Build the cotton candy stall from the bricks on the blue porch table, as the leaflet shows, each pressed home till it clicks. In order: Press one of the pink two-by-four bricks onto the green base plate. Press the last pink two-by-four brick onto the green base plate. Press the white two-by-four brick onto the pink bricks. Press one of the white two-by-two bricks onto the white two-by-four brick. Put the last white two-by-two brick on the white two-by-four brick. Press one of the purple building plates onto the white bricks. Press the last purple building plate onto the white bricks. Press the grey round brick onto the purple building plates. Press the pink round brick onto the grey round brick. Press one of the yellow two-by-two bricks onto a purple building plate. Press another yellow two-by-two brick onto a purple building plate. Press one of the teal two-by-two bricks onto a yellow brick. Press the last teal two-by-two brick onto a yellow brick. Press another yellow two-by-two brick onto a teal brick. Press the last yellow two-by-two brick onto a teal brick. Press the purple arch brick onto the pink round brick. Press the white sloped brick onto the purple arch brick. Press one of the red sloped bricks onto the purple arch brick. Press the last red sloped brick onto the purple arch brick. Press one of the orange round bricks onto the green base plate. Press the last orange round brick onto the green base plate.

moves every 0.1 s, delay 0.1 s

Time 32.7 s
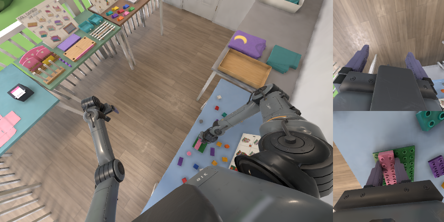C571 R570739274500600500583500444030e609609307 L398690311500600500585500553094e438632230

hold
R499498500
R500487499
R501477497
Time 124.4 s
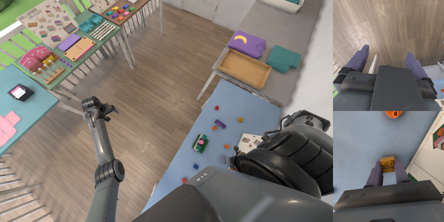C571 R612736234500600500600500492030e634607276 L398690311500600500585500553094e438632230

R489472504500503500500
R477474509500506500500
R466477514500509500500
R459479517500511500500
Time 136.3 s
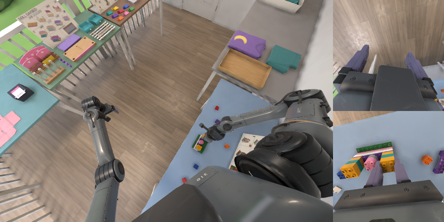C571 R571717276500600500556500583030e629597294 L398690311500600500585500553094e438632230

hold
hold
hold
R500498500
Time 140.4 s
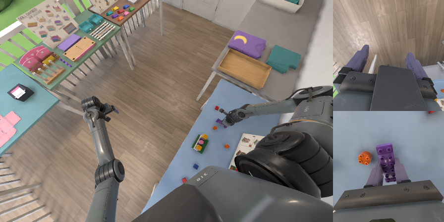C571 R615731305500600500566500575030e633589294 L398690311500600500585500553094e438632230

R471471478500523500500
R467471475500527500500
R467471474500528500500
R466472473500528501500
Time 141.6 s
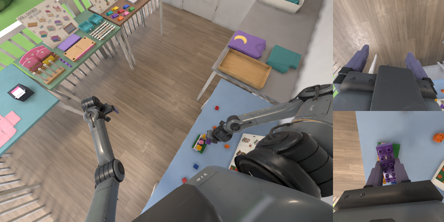C571 R572706272500600500593500463030e633589293 L398690311500600500585500553094e438632230

R485511488500513500500
R493507493499506500500
hold
hold
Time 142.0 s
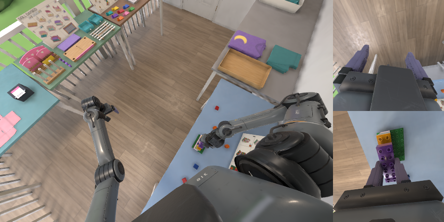C571 R564710266500600500583500444030e629600292 L398690311500600500585500553094e438632230

hold
R500503501
R501505501
R500506500
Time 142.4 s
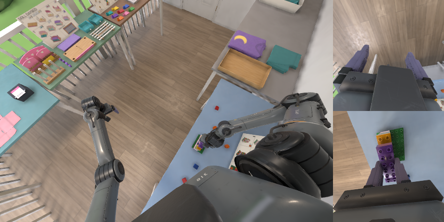C571 R564710266500600500583500444030e629600292 L398690311500600500585500553094e438632230

R500506499
R500507500
R500508500
R500508500
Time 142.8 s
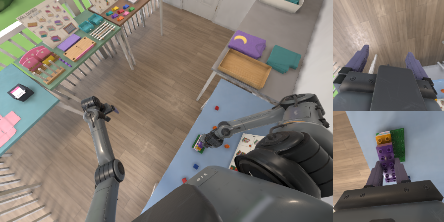C571 R564712266500600500583500444030e629601292 L398690311500600500585500553094e438632230

hold
hold
R500503500
R500501500500500500513
hold
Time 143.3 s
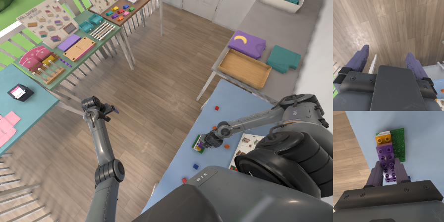C571 R564713266500600499583500444030e628601292 L398690311500600500585500553094e438632230

hold
hold
hold
R500500500
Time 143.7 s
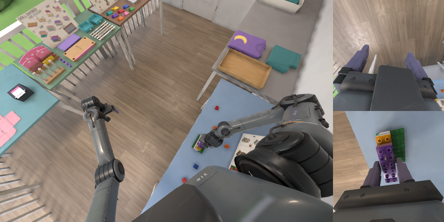C571 R564713266500600499583500444044e629601292 L398690311500600500585500553094e438632230

R500497500
R500487499
R500478498500501500500
R500479493500504500500
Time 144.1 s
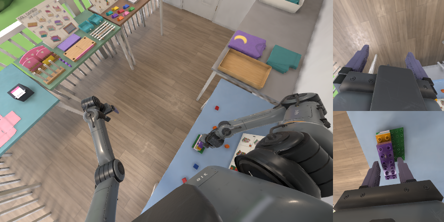C571 R564709266500600499583500444043e629600292 L398690311500600500585500553094e438632230

R499484485500506500500
R498489472500510500500
R498493464500514500500
R497496463500514500500
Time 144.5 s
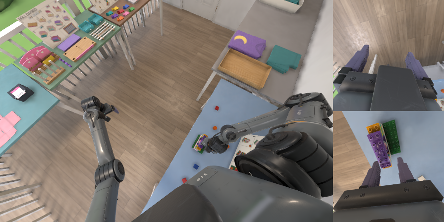C571 R564702257500600499575500434043e631598291 L398690311500600500585500553094e438632230

R497497468500513500500
R498498470500512500500
R498502470501512500500
R498507470501513500500
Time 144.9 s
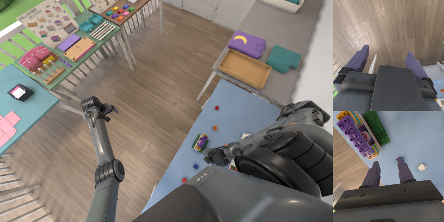C571 R563701242500600499560499420043e632603285 L398690311500600500585500553094e438632230

R498512468501513500500
R498518463501515500500
R498522459501517500500
R497524457500517500500
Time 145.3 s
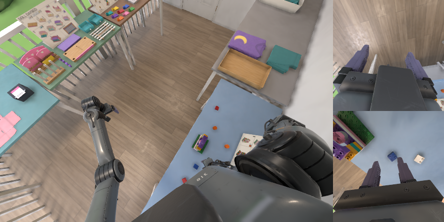C571 R562707226500600500541500409043e625619275 L398690311500600500585500553094e438632230

R497525457500517500500
R497526458501518500500
R497527457500517500500
R497526459500516500500
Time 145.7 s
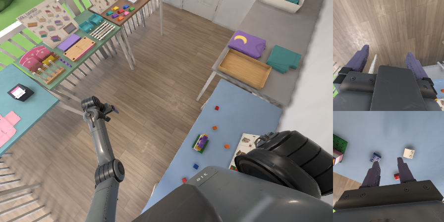C571 R561719207500600500515500401043e619630258 L398690311500600500585500553094e438632230

R498523463500515500500
R499518471500512500500
R499512482500507500500
R499505493
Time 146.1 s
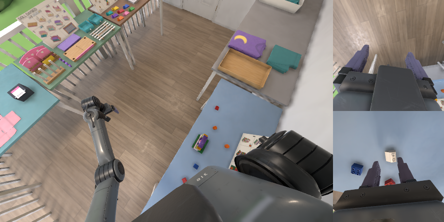C571 R560728192500600501495501400043e614634242 L398690311500600500585500553094e438632230

R500501498499501500500
hold
hold
R500508501500502500500
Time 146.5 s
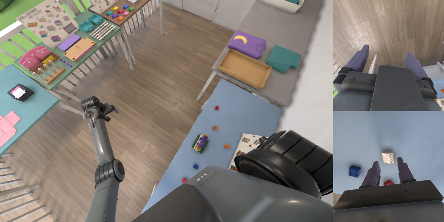C571 R560729191500600500493500400043e614634241 L398690311500600500585500553094e438632230

R501516502500504500500
R501519501
R500519500e494503500
R500516500
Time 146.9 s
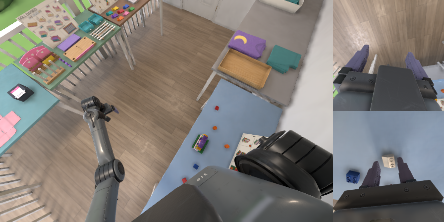C571 R560736191500600500489500401043e613635239 L398690311500600500585500553094e438632230

R500513501
R500509500
R500504499500500500460
R500502500500500500460
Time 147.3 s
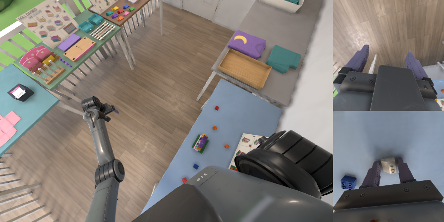C571 R560741191500600500489500401043e611636239 L398690311500600500585500553094e438632230

R500500500500500500460
R500500500500500500461
hold
hold
R499498500
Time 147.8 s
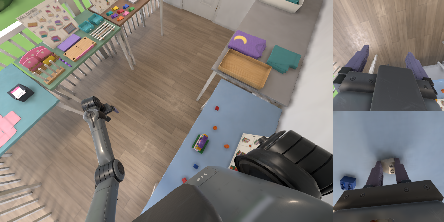C571 R560742191500600500489500401031e611636239 L398690311500600500585500553094e438632230

R499487500
R500476502500501500500
R502472507500505500500
R502473514500511500500
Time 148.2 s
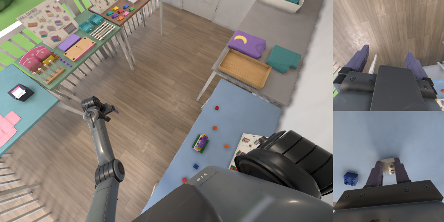C571 R560736191500600500489500401031e613635240 L398690311500600500585500553094e438632230

R501474524501519500500
R502475533501526500500
R503476537500529500500e520484517
R502476539501530500500
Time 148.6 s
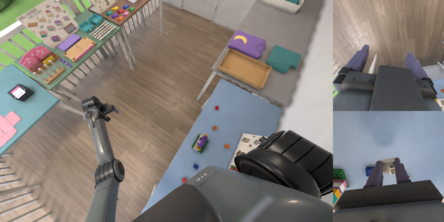C571 R560724201500600500462500408031e621629245 L398690311500600500585500553094e438632230

R502477540501530500500
R502477539500531500500
R502478539500531500500
R502480538501530500500
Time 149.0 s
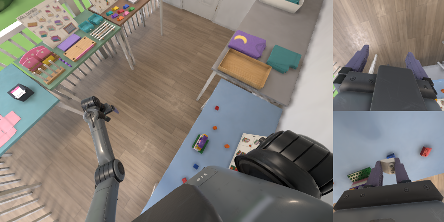C571 R562713219500600500424500436031e629621252 L398690311500600500585500553094e438632230

R502481538501530500500
R502482538500530500500
R502486536500528501500e515470521
R502490532500525501500
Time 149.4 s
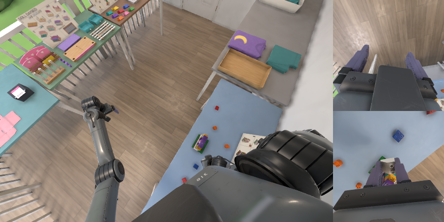C571 R562704236500600500403501477031e637610259 L398690311500600500585500553094e438632230

R501494530500524500500
R501499528499524500500
R502502529499524500500
R503504531500525500500e499507483
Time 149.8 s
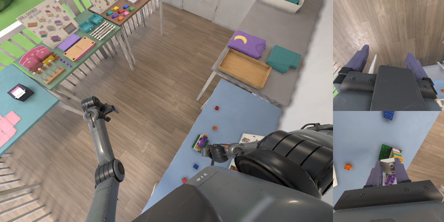C571 R563701250500600500401500515031e641602261 L398690311500600500585500553094e438632230

R503507534500527500500e495513486
R503509528499522500500
R502511518499515499500
R500508509500508499500
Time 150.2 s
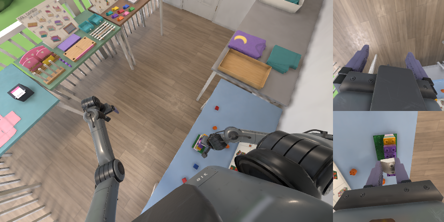C571 R564704264499600500413500550031e639606255 L398690311500600500585500553094e438632230

hold
hold
hold
R500503500
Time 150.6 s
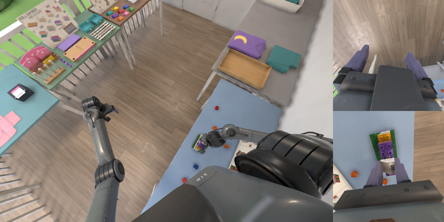C571 R564706266500600500417500556031e638609253 L398690311500600500585500553094e438632230

R500506500501500500500
R500506500
R500505499
R500505500
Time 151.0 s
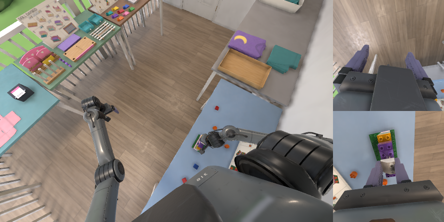C571 R564708266500600501417500556031e638609253 L398690311500600500585500553094e438632230

R500505500
R500506500
R500507500
hold
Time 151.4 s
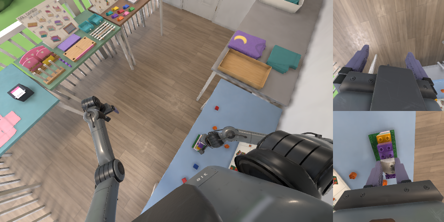C571 R564710266500600501417500556031e638609253 L398690311500600500585500553094e438632230

R500506500
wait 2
R500503500
R500501500500501500513
R500500500
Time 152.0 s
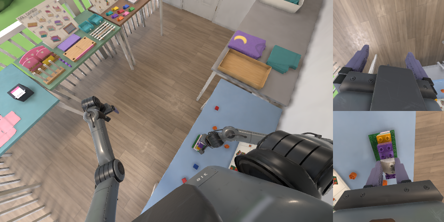C571 R564710266500600500417500556031e638609253 L398690311500600500585500553094e438632230

hold
hold
hold
hold
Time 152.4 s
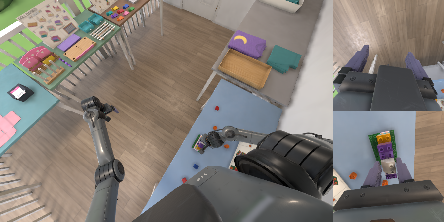C571 R564710266500600500417500556044e638609253 L398690311500600500585500553094e438632230

R500498500
R500488500
R499477499500499500500
R498476495500497500500
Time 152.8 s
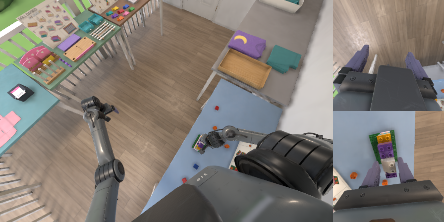C571 R564707266500600500417500556044e638608253 L398690311500600500585500553094e438632230

R495480489500496500500
R489487478500492500500e499501500
R484494469500487500500e499501503
R485500471500488500500e499500511
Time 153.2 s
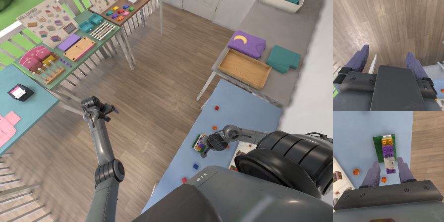C571 R562698261500600500413500550044e639607253 L398690311500600500585500553094e438632230

R488504475500490500500
R489506479500491500500e494504527
R490507480500492500500e490509526
R490508479500492501500e485514527
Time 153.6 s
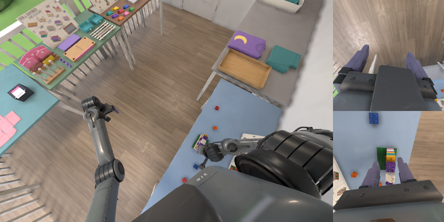C571 R555700249500600500406500534044e637609261 L398690311500600500585500553094e438632230

R491508480500492500500e480518526
R492509480500492500500e476522521
R491510479500492500500e474524516
R488513472500490500500e465532513
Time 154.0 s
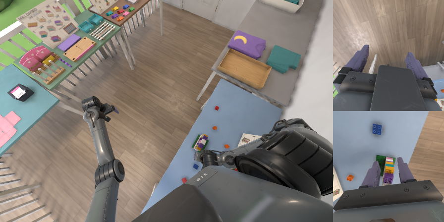C571 R551703240500600500403500522044e629617272 L398690311500600500585500553094e438632230

R484517464500486500500e454538511
R482521460500484500500e451537505
R481523460500484500500e457532495
R481524460499484499500e465526483
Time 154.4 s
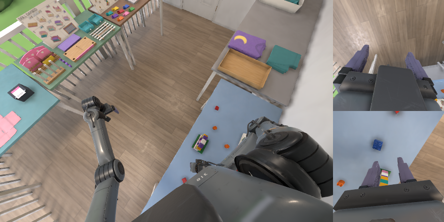C571 R544711226499600501400499502044e610632276 L398690311500600500585500553094e438632230

R482524459499485499500e471522475
R483524460499485500500e476519470
R483524461499485500500e479515469
R486520469500488500500e482511473
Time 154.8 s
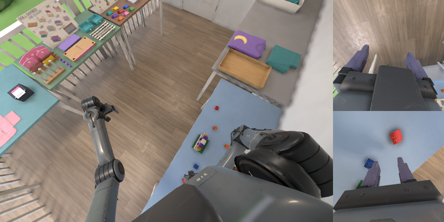C571 R536722208500600500402500478044e595642266 L398690311500600500585500553094e438632230

R489514478500491500500e487507479
R494508487499495500500e494503488
R498503495499498500500
hold
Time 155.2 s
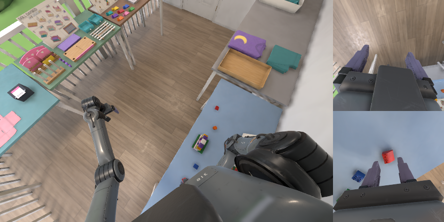C571 R531729197500600500407500464044e589646257 L398690311500600500585500553094e438632230

hold
R500508500500498500500
R500516501500496500500
R500519501
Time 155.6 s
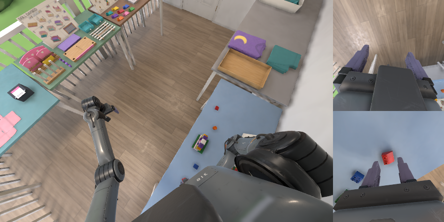C571 R531731197500600500407500462044e589646256 L398690311500600500585500553094e438632230

R500519500
R500516500
R500513500
R501509500
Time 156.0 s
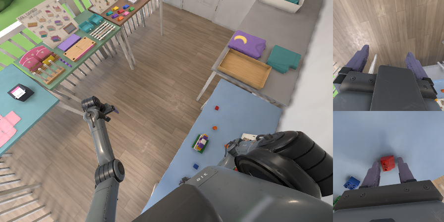C571 R531739198500600500408500460044e590646252 L398690311500600500585500553094e438632230

R501504500500500500460
R500502501500500500460
R499501501500500500460
hold
